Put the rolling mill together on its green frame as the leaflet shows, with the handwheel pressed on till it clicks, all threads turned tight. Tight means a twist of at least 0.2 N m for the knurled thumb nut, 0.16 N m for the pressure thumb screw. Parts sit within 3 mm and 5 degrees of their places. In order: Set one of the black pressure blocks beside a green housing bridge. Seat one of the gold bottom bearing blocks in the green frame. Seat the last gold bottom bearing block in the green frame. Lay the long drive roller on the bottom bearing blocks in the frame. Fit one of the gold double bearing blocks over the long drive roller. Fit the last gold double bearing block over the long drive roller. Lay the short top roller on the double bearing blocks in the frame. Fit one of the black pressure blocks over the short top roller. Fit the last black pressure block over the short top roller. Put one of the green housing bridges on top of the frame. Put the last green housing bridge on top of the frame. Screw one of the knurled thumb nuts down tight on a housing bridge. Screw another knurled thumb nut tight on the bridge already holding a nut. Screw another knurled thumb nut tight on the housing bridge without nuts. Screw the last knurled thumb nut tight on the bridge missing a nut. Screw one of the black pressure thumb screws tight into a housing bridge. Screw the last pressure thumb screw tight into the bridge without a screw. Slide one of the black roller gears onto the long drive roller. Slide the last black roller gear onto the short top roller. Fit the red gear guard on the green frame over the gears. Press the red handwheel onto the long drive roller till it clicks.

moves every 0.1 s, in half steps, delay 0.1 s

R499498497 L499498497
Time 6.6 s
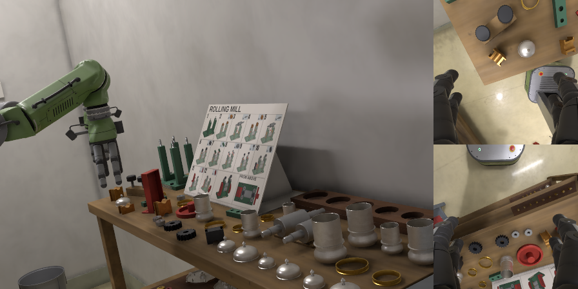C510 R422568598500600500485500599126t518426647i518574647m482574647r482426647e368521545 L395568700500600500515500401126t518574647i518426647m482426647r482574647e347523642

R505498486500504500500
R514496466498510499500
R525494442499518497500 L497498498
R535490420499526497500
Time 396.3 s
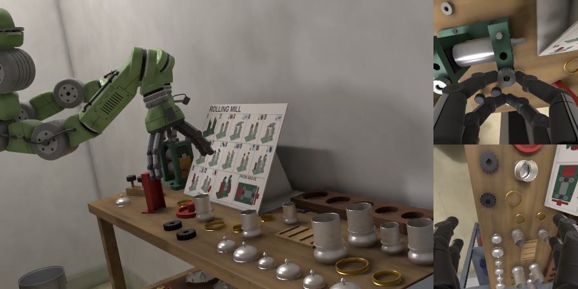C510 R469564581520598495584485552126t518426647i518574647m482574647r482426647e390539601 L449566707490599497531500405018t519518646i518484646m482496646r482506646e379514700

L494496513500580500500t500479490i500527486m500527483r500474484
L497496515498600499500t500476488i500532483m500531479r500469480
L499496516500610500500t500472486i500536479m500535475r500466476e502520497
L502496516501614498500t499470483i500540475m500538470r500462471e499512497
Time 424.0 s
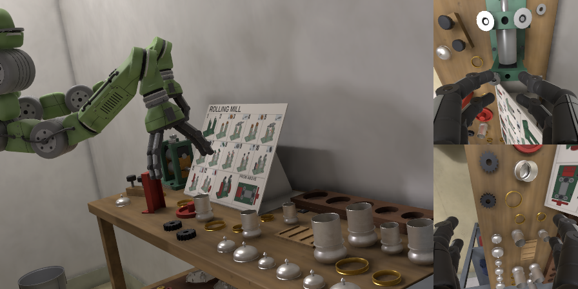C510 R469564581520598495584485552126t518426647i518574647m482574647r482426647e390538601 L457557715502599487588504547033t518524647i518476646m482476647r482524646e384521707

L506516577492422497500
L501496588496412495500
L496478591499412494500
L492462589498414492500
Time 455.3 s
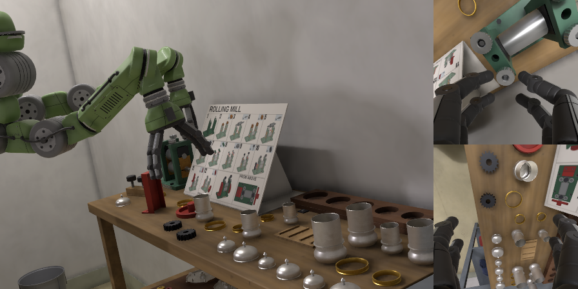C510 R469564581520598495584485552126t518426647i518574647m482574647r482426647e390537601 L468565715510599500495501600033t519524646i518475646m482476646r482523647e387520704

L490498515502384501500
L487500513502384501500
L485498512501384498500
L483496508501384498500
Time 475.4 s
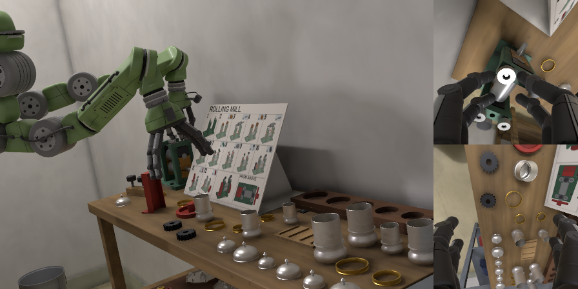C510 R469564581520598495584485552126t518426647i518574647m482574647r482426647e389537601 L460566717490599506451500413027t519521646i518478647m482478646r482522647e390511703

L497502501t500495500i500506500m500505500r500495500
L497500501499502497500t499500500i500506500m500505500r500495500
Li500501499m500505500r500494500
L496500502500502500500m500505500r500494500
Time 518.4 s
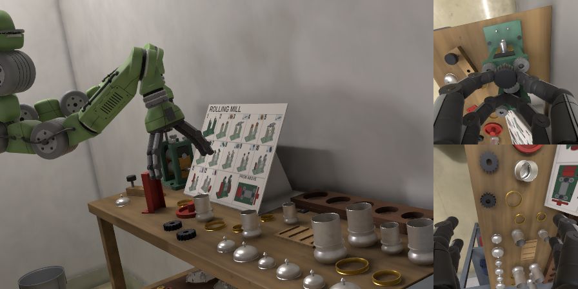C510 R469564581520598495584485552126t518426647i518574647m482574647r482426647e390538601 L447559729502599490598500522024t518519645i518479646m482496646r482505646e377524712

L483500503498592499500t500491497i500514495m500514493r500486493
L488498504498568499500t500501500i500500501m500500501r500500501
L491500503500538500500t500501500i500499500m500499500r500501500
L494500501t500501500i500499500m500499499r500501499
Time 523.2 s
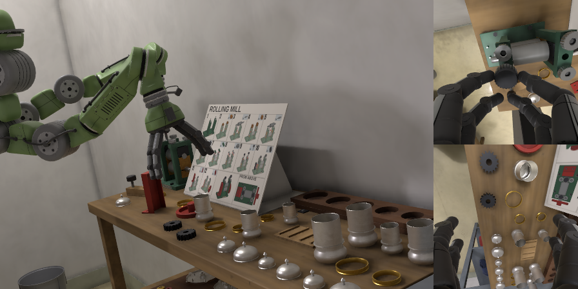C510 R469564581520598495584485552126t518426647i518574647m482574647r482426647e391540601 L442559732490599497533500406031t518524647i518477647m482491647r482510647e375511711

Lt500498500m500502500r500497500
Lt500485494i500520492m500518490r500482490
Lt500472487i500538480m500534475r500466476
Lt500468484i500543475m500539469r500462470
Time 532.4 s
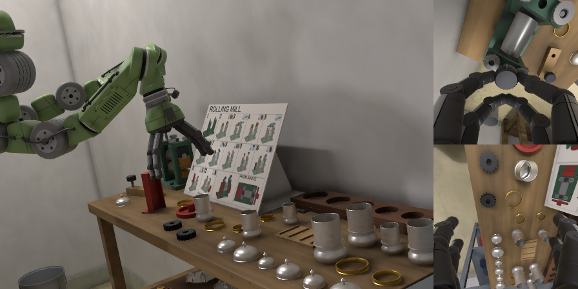C510 R469564581520598495584485552126t518426647i518574647m482574647r482426647e390538601 L443560736492599507437500423024t519520645i518480646m482496645r482505645e376517710

L509498508500606500500e497506498
L508498506500606500500
L511498502500606500500
L512498501499606502500
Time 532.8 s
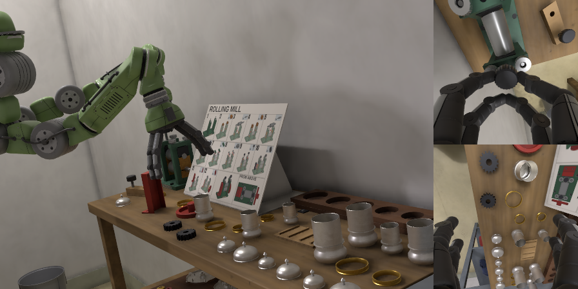C510 R469564581520598495584485552126t518426647i518574647m482574647r482426647e390538601 L445560737499599511400500490024t519520645i518480646m482496645r482505645e375520709

L511498498499606502500e501514503
Re502498501 L509498497500606500500e502518504
L507498493500606500500
L506498492500602500500
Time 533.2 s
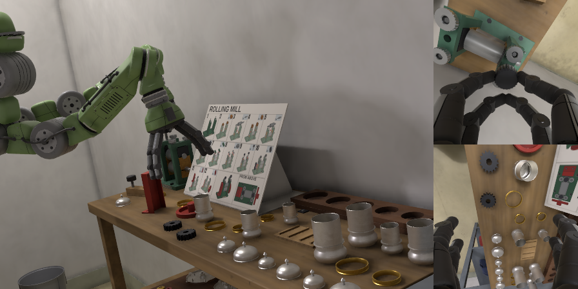C510 R469564581520598495584485552126t518426647i518574647m482574647r482426647e390538601 L449560736507599508423500564024t519520645i518480646m482496645r482505645e375524710

L503498492500586500500e501502503
L502498494500566500500e501498503
L499498497500538500500
hold
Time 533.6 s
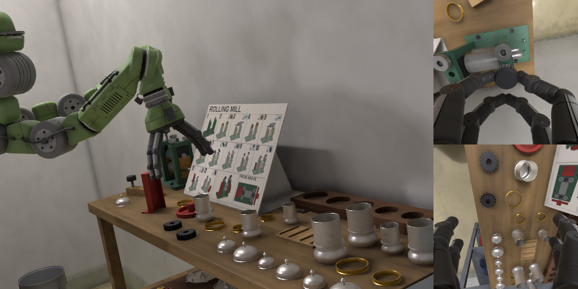C510 R469564581520598495584485552126t518426647i518574647m482574647r482426647e390538601 L450560734510599503470500595024t519520645i518480646m482496645r482505645e375526711

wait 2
Lt499482493i500527488m500525485r500475485
L497498501500502500500t500499500i500501500m500501500r500499500
Lt500501500i500499500m500499500r500501500
Lt500501500i500499500m500499500r500501500
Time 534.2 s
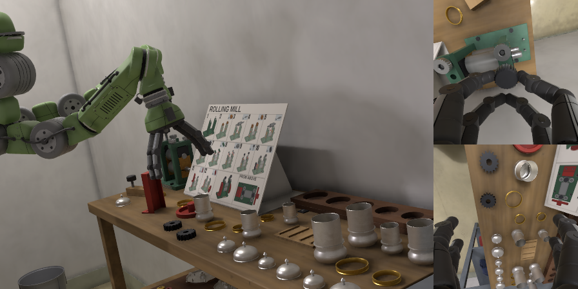C510 R469564581520598495584485552126t518426647i518574647m482574647r482426647e390538601 L450560734510599503472500596027t520522646i518479646m482494646r482506646e375526711

Lt500501499i500499499m500499499r500501499
Lt500502499i500499499m500499499r500502499
Lt499510500i500492500m500488500r500512500
L494496501t499512501i500490501m500480501r500520501
L493478503500498500500t499508501i500493501m500481501r500518501
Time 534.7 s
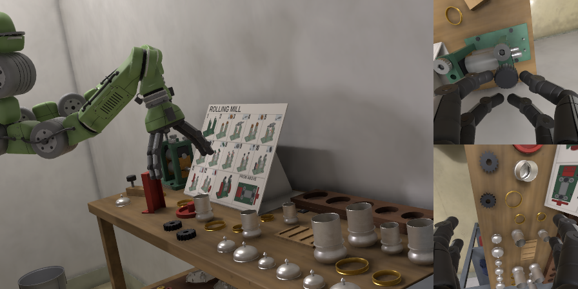C510 R469564581520598495584485552126t518426647i518574647m482574647r482426647e390538601 L450560734510599503473500596039t519529645i518473646m482487646r482513646e375526711

L490462508t500501500i500499500
L479458520500496500500t500499501i500501500m500494500r500506500
L462464535500492500500t500498501m500497500
L442468553499488502500t500497500
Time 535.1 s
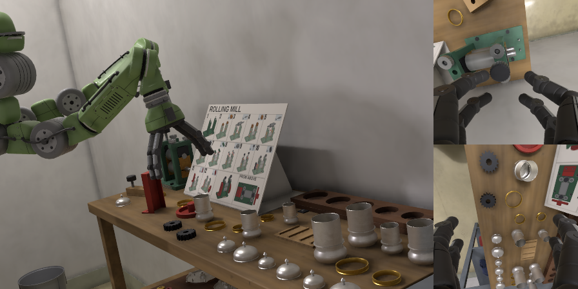C510 R469564581520598495584485552126t518426647i518574647m482574647r482426647e390538601 L447553737510599503470500595047t519533647i518470647m482471647r482529647e374522712

L429468565499486502500
L425476568499484502500
L431488562499482502500
Re502502501 L444508547499484502500e462484510
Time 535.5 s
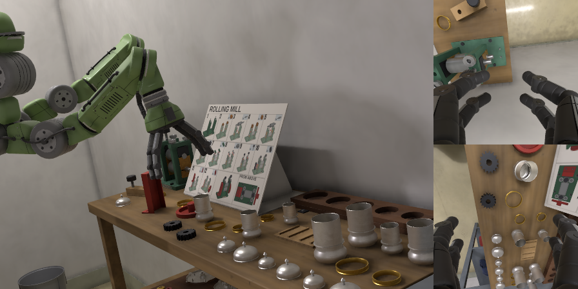C510 R469564581520598495584485552126t518426647i518574647m482574647r482426647e390538601 L433547750510599504460500592044t519530646i518470647m482470647r482530647e366518716

L454528532499486502500e468502505
L453552526499484502500
L446574526499480502500
L442582528501476503500
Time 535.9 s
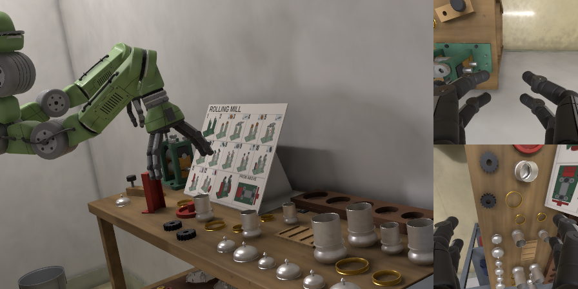C510 R469564581520598495584485552126t518426647i518574647m482574647r482426647e390538601 L423556758508600504449501586044t519530646i518470647m482470647r482530647e358521718

L439586526501476503500
L446578519500480500500
L456564511500484500500
L470546494502482501500
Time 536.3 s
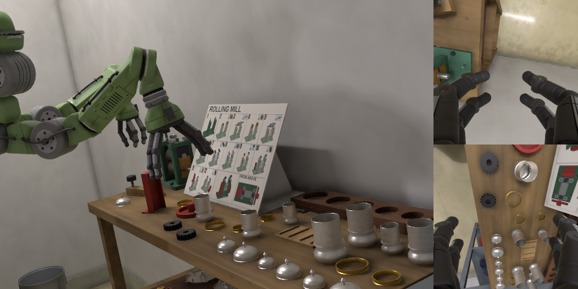C510 R469564581520598495584485552126t518426647i518574647m482574647r482426647e390538601 L411573763507600505436501577044t519530646i518470647m482470647r482530647e349533716

L484530474502474501500
L496520442500458500500e482514466
L502516412499444502500e483514457
L506512395499434502500e484512453
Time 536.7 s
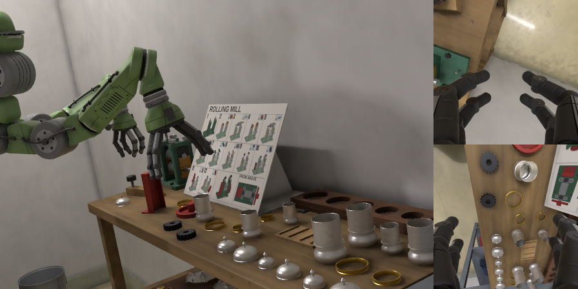C510 R469564581520598495584486552126t518426647i518574647m482574647r482426647e390538601 L409580754505600507419500558044t519530646i518470647m482470647r482530647e343538711

L507510391502430501500e486510457
L508510389502430501500e487508459
L509510395501434498500e492508466
L506510412501444498500e498506474
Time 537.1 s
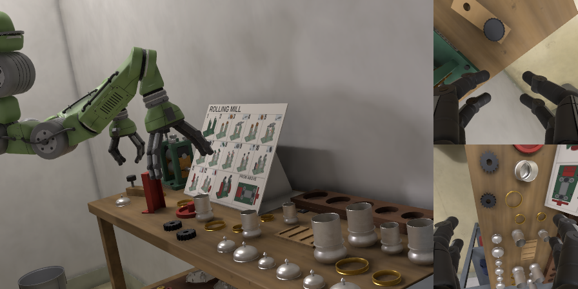C510 R469564581520598495584486552126t518426647i518574647m482574647r482426647e390538601 L410582731501599510401500511044t519530646i518470647m482470647r482530647e340541701

L503506435500458500500e502504482
L502502465498478499500e503502492
L500500490e504500498
Le502500501
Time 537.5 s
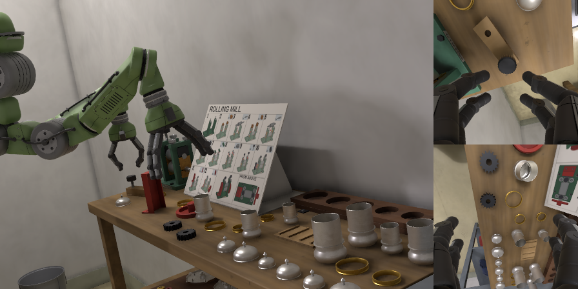C510 R469564581520598495584485552126t518426647i518574647m482574647r482426647e390538601 L411583720499599511401501485044t519530646i518470647m482470647r482530647e339542697

L497498501
L497502501500500500500
L497514498
L495528497
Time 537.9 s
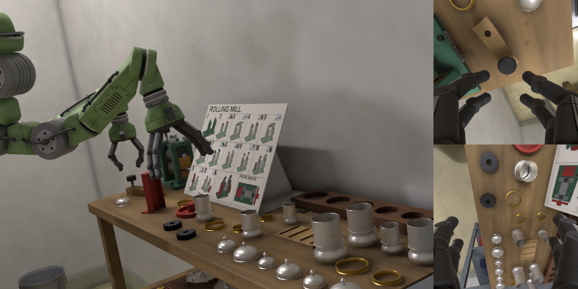C510 R469564581520598495584485552126t518426647i518574647m482574647r482426647e390538601 L411584720499599511401500485044t519530646i518470647m482470647r482530647e339542697

L496534499
L497534501
L497528501
L497520501t500498500i500503500m500503500r500497500
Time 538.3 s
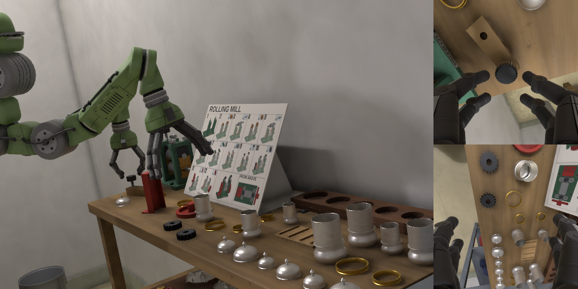C510 R469564581520598495584485552126t518426647i518574647m482574647r482426647e390538601 L411591719499599510401500485044t519530646i518470647m482470647r482530647e338546697

L497510501t500496500i500505500m500505500r500495500
Lt500496500i500505500m500505500r500495500
Lt500496500i500505500m500505500r500495500
Lt500496500i500505500m500505500r500495500
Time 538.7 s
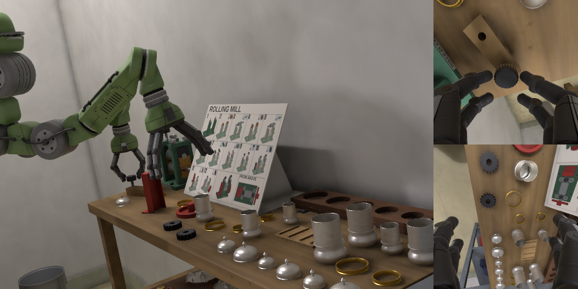C510 R469564581520598495584485552126t518426647i518574647m482574647r482426647e390538601 L411593719499599511401500485036t519526646i518474647m482475647r482525647e338547697

Lt500496500i500505500m500505500r500495500
Lt500496500i500505500m500505500r500495500
Lt500501500i500501500m500505500r500495500
Lm500505500r500495500
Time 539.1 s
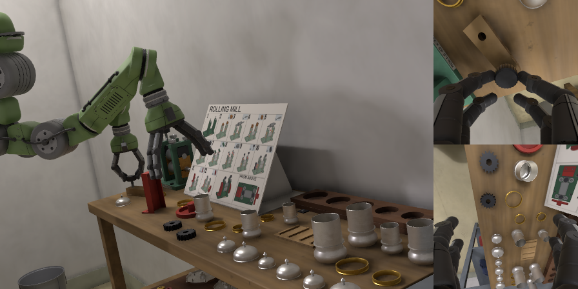C510 R469564581520598495584485552126t518426647i518574647m482574647r482426647e390538601 L411593719499599511401500485029t519523647i518478647m482481647r482519647e338547697

Lm500505500r500495500
Lm500505500r500495500
Lm500505500r500495500
Lm500506500r500495500
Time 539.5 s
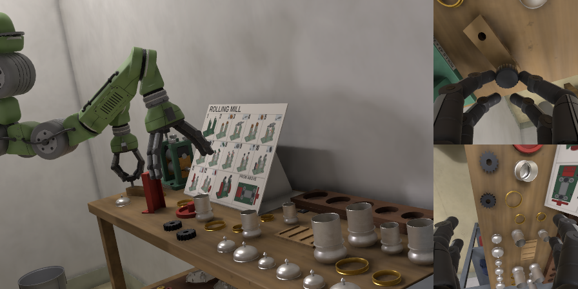C510 R469564581520598495584485552126t518426647i518574647m482574647r482426647e390538601 L411593719499599511401500485031t519525646i518478647m482486647r482514647e338547697

Lm500506500r500495500
Lm500506500r500495500
Lm500505500r500495500
Lt500494499i500510497m500509496r500492496
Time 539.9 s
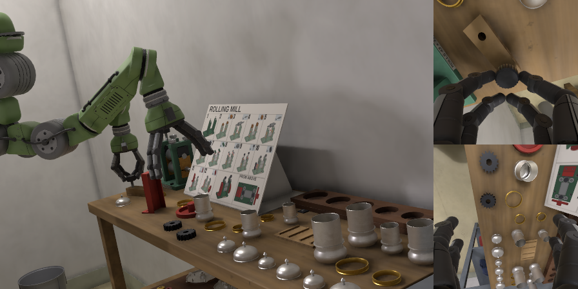C510 R469564581520598495584485552126t518426647i518574647m482574647r482426647e390538601 L411593719499599511401500485030t519525646i518478647m482493647r482508647e338547697

Lt500480493i500529487m500527483r500474484
Lt500468484i500544473m500540467r500460468
Lt500465481i500546469m500543463r500458464
Lt500465481i500546469r500457464
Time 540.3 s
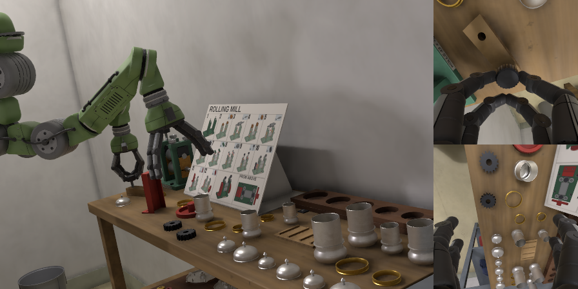C510 R469564581520598495584485552126t518426647i518574647m482574647r482426647e390538601 L411593719499599511401500485024t519522646i518481646m482496645r482505645e338547697

Li500547469r500458465
hold
Lt499466482
L497494501
L497488501
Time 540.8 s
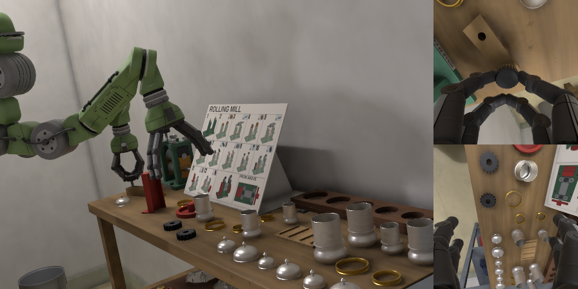C510 R469564581520598495584485552126t518426647i518574647m482574647r482426647e390538601 L411593719499599511401500485024t519521645i518481646m482496645r482505645e338547697

L497480501
L497468501
L497458501
L498456499
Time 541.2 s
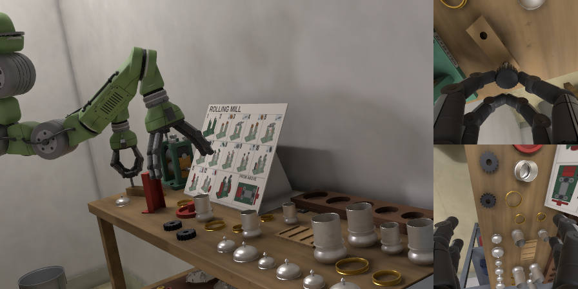C510 R469564581520598495584485552126t518426647i518574647m482574647r482426647e390538601 L411589719499599511401500485024t518521645i518481646m482496645r482505645e338545697

L497462501
L497476501
hold
hold
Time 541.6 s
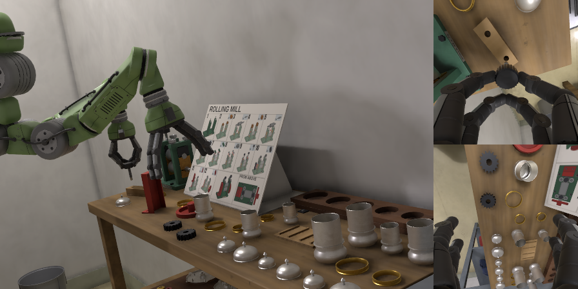C510 R469564581520598495584485552126t518426647i518574647m482574647r482426647e390538601 L411582719499599511401500485024t518521645i518481646m482496645r482505645e339541697

hold
L513482495500504500500
L531464487500508500500e535482502
L548444479500514500500e554472503
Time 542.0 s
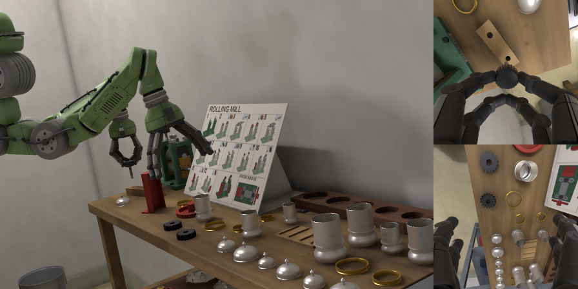C510 R469564581520598495584485552126t518426647i518574647m482574647r482426647e390538601 L413579718499599511401500487024t518521645i518481646m482496645r482505645e340540697

L560434476502518501500
L567426473502520501500
L565424472502520501500
L565422472500520500500
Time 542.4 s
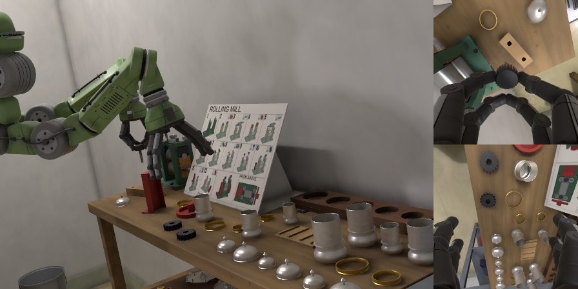C510 R469564581520598495584486552126t518426647i518574647m482574647r482426647e390538601 L426566713499599512400499501024t518521645i518481646m482496645r482505645e353531697

L567424473500518500500
L567422473501518498500
L566424475501518498500
L558434482501512498500
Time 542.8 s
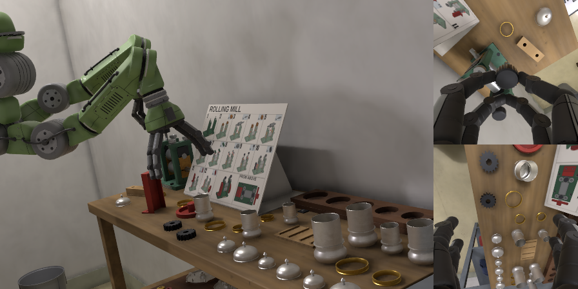C510 R469564581520598495584485552126t518426647i518574647m482574647r482426647e390538601 L441550707499599513401497514024t518521645i518481646m482496645r482505645e368516695

L550448491
L535474509498488496500
L521496529496468495500e526496515
L507522551496444495500e514514526
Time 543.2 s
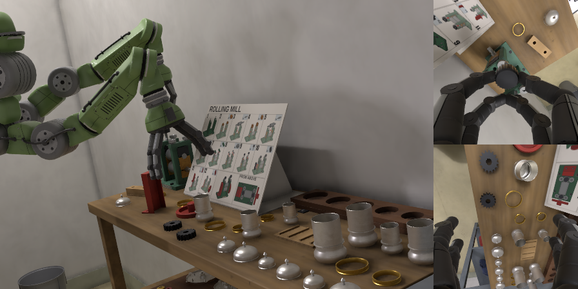C510 R469564581520598495584485552126t518426647i518574647m482574647r482426647e390538601 L452541706499599512401498511024t518521645i518481646m482496645r482505645e378505695

L498540567495426494500e505520535
L497544565495416494500e504518537
L498538557496412495500e506514533
L499526540498410496500e511508527
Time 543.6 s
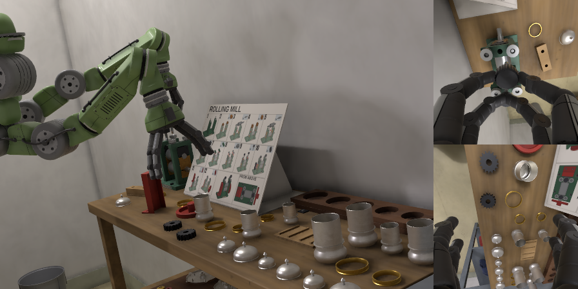C510 R469564581520598495584485552126t518426647i518574647m482574647r482426647e390539601 L452549719496600507410500457024t518521645i518481646m482496645r482505645e381507702

Re503498499 L500514522497410498500i499547469e513504521
L503498499498410499500i499547469e513490509
L505484479499414502500i499547469e517482500
L507468458499420502500i499547469e518476488
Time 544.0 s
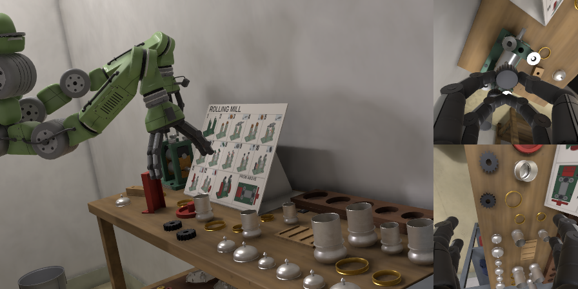C510 R469564581520598495584485552126t518426647i518574647m482574647r482426647e390538601 L454552722493600502456499410024t518521645i518481646m482496645r482505645e383507706

Re502502501 L507462447501428503500i498547469e515466481
L504478452501434503500i498547469e511476483
Re503502499 L498502467501438503500i498547469e505492489
L494522484501444503500i498547469e499510497
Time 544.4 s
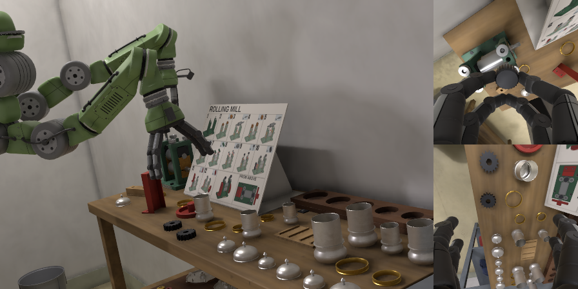C510 R469564581520598495584485552126t518426647i518574647m482574647r482426647e390538601 L455547712491600498508499400024t518521645i518481646m482496645r482505645e386501703

L493530493501454503500i498547469e500520500
L492534497499474502500i498547469e502524501
L496526499i498547469e502522501
L496514499500498500500i498547469e502514501
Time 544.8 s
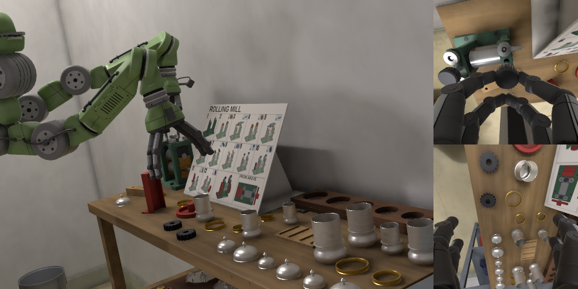C510 R469564581520598495584486552126t518426647i518574647m482574647r482426647e390539601 L455554710490599495534499406024t518521645i518481646m482496645r482505645e386505702

Li498547469
Li498547469
Li498547469
L496500502i498547469
L494506501499500497500i498547469
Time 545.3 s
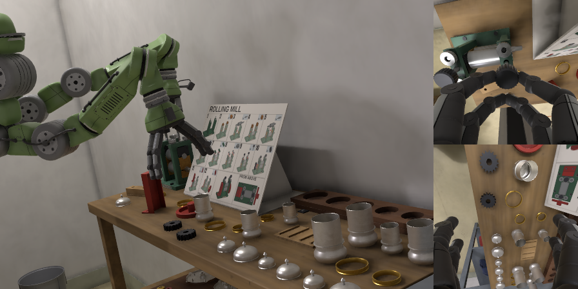C510 R469564581520598495584485552126t518426647i518574647m482574647r482426647e391539601 L454555710489599496535500406024t518521645i518481646m482496645r482505645e386507702

L493510500501500496500i498547469
L493514500i498547469
L494514501t501466482i498547469
L496510499i498547469
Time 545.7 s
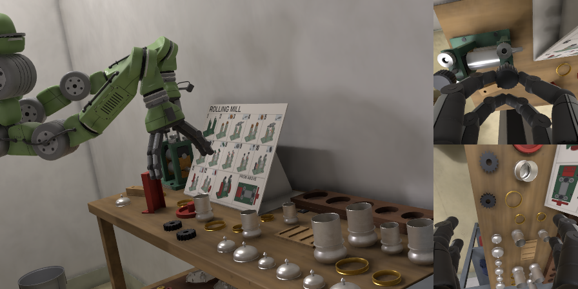C510 R469564581520598495584486552126t518426647i518574647m482574647r482426647e391539601 L454557710491600496535499406024t518521645i518481646m482496645r482505645e384510702

L497502501i498547469
Li498547469
Li498547469
L496498502500504500500i498547469
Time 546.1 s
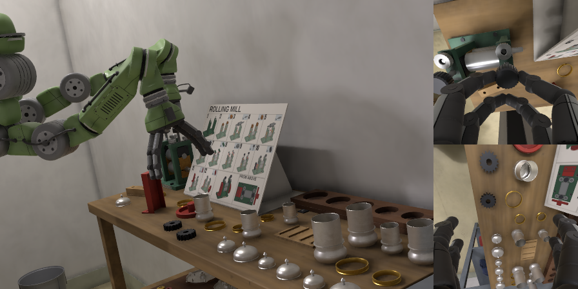C510 R469564581520598495584485552126t518426647i518574647m482574647r482426647e391539601 L454559710491600496535499406024t519521645i518481646m482496645r482505645e384511702

L496496502502524501500i498547469
L497496505502550501500i498547469
L498496511502578501500i498547469
L498496513500600500500i498547469
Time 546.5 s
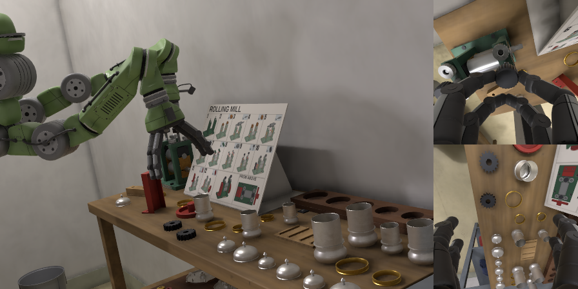C510 R469564581520598495584485552126t518426647i518574647m482574647r482426647e391539601 L454559711490599499509500400024t520521645i518481646m482496645r482505645e385511702

L501496513500610500500i498547469e505512496
L504496512501612498500i498547468e499508494
L505496511501612498500t499467482i498547468e496508495
L508496510500612500500i498547468e495508497
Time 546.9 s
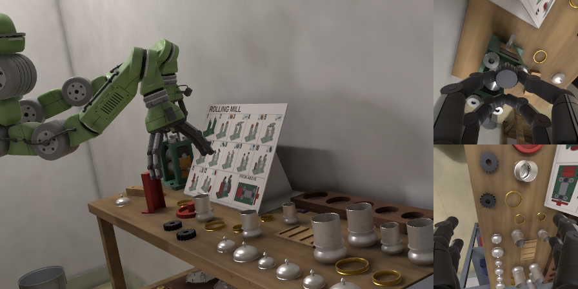C510 R469564581520598495584486552126t518426647i518574647m482574647r482426647e391539601 L455559714492599507434500425024t520521645i518481646m482496645r482505645e385514701

L510496507500612500500i498548468e497508498
L509496504500612500500i498547468
L510496500498614499500i498547468
L511496498498614499500i498548468
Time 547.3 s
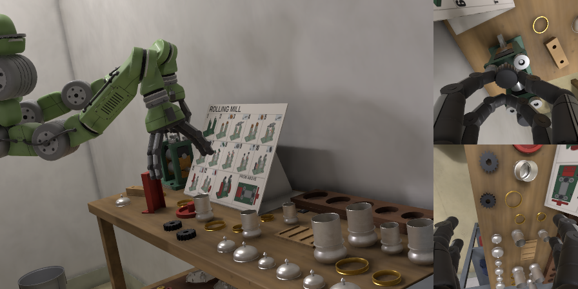C510 R469564581520598495584486552126t518426647i518574647m482574647r482426647e391539601 L458559716499599511400500498024t519521645i518481646m482496645r482505645e384517700

L509496494500612500500i498548468
L507496493500612500500i498547468
L507496490500612500500i498548468
L503496488500612500500i498548468
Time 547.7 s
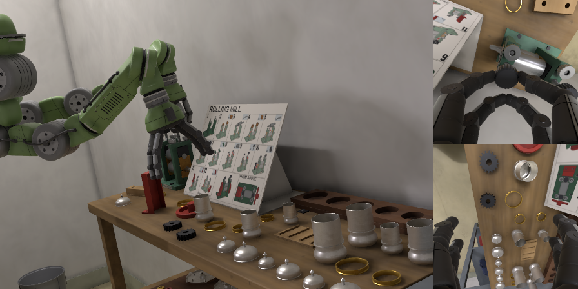C510 R469564581520598495584486552126t518426647i518574647m482574647r482426647e391539601 L462559714508599507432500573024t519521645i518481646m482496645r482505645e385523700

L499496487500612500500i498547468
L497496486499612502500i498547468
L495496487499614502500i498548468e504492508
L492496487500614500500i498548468
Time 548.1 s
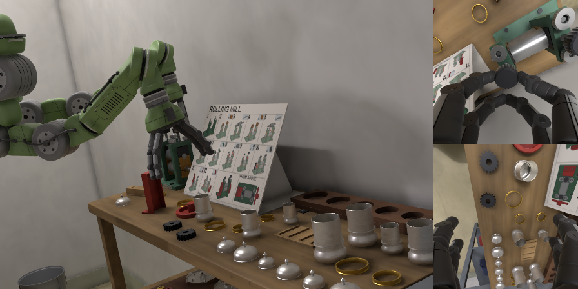C510 R469564581520598495584486552126t518426647i518574647m482574647r482426647e391539601 L463559711510599499508500600024t519521645i518481646m482496645r482505645e385526701

L488496489500612500500i498548468
L487496491500612500500i498548468
L486496493500612500500i498547468
L482496495500612500500i498548468
